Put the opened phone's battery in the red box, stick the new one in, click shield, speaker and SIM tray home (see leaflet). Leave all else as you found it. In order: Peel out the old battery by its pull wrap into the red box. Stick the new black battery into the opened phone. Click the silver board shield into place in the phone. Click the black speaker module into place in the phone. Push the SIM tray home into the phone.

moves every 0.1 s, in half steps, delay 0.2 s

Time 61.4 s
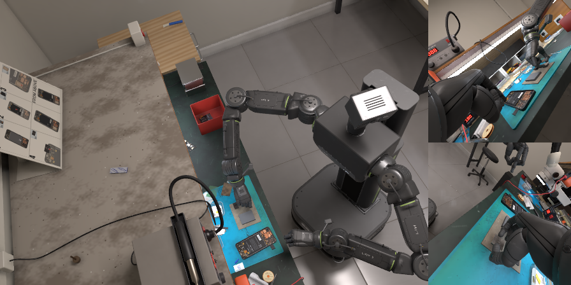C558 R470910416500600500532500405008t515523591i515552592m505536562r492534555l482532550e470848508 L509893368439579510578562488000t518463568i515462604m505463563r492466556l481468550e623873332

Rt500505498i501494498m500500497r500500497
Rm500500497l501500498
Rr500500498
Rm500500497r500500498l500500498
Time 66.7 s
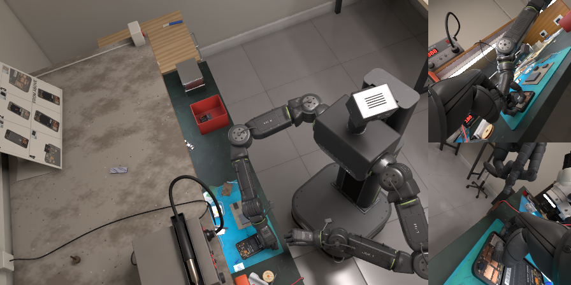C558 R493913370504599491544490411007t514527585i514556591m505537562r492534555l482533550e470854464 L509893369439579509578562488000t518463568i515462604m505463563r492466556l481468550e623873332

R504460499499500498500t500497503i500501500m500500501r500500501l500500501
R503448501t500497503r500500501l500500501e496470508
R502456503t500499502i500501501
hold
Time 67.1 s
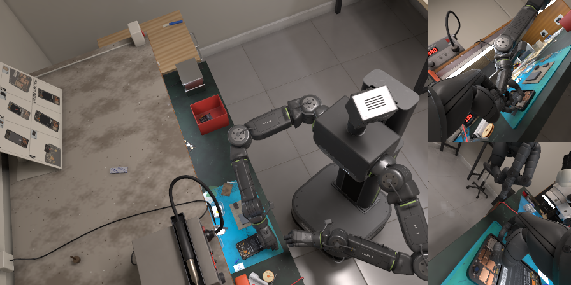C558 R493910369504600491545490411008t514524589i515554591m505536562r491533555l482533550e470853464 L509894368439579510578562488000t518463568i515462604m505463563r492466556l481468550e623873332

Rt500501499
R501498502
hold
R502500503
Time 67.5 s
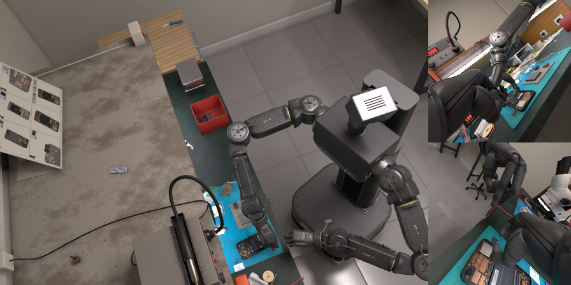C558 R493905369504599491545490411010t514524591i515555592m505537563r492533555l482533550e470849465 L509893368439579510578562488000t518463568i515462604m505463563r492466556l481468550e623873332

R499508503
R499520503
R501528502
R501532502
R501530502
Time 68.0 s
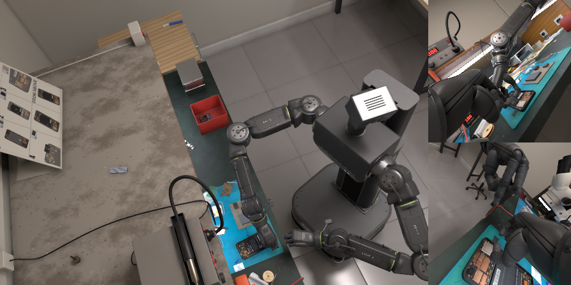C558 R493907369505599491544490411009t514524590i515555592m505537563r492533555l482533550e470850465 L509893368439579510578562488000t518463568i515462604m505463563r492466556l481468550e623873332

R499528503
R501526502
R501524502
R501530502
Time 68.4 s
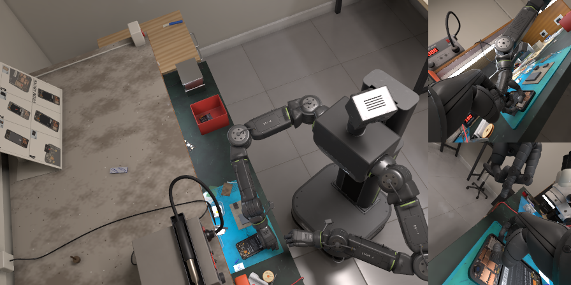C558 R493912369505599491545490411009t515524589i515555592m505537563r492533555l482533550e470853464 L509893368439579510578562488000t518463568i515462604m505463563r492466556l481468550e623873332

R501534502t500498503
hold
Rt501496507
R502520499
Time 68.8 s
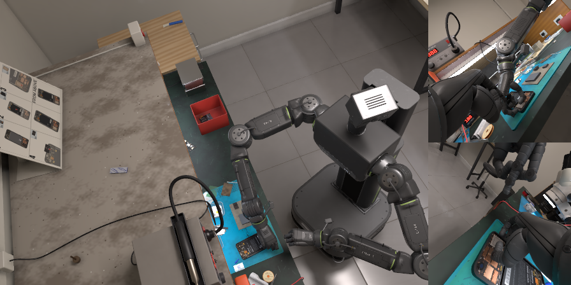C558 R493913370504599490544489411006t514527585i515555592m505537563r492533555l482533550e470855464 L509893369439579509578562488000t518463568i515462604m505463563r492466556l481468550e623873332

R502508499t501495508
R502494499t501494509e499492498
R502480499
R503462501t501493507
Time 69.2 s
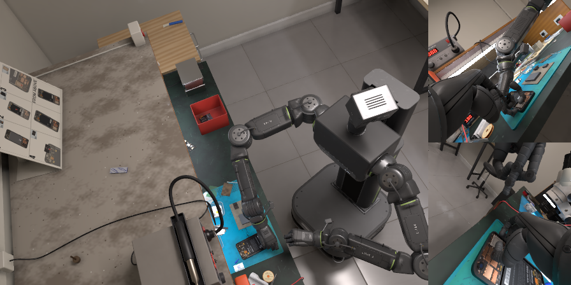C558 R493913369504600491545490411007t514527587i515555592m505537563r492533555l482533550e470855464 L509893368439579509578562488000t518463568i515462604m505463563r492466556l481468550e623873332

R502450503
R502456503t500499500
R502474503t500503497
Rt499504496
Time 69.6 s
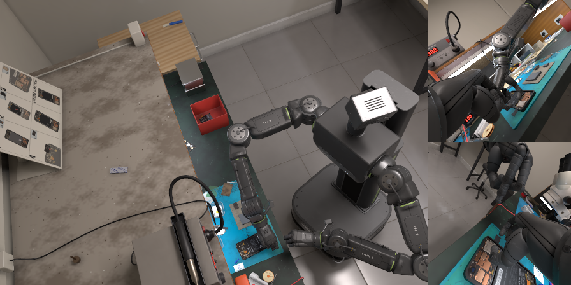C558 R493907369504599491545490411013t515520595i515555592m505537563r492533555l482533550e470851465 L509893368439579510578562488000t518463568i515462604m505463563r492466556l481468550e623873332

hold
hold
R499500503500508500500t500502500i500497500
R499502503503514501500t500500499i500498499
